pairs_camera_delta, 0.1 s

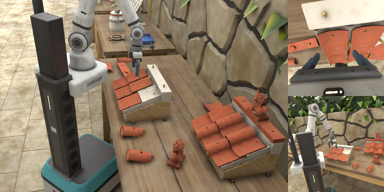R -51 -153 1580, -9 85 52, 19 52 -83, 109. Base. Camera 880, 4 -85 -53

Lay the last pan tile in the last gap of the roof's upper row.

position x=+40 y=-22 z=-27 rotation rx=-1.8 ry=+6.4 rz=+0.5 grip=+1 | base forward=+0 left=+0 turn_left=+0.0
